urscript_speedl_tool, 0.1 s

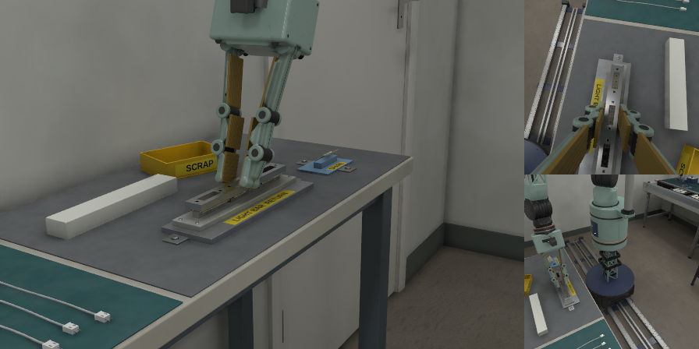R -34 251 853, -18 94 -29, -84 0 54, 25. Camera 1107, 0 29 96, 100 2 0

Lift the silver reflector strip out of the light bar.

speedl(in_tool([0.014, 0.056, -0.050, 0.00, 0.00, 0.00]), a=5)
rq_move(224)
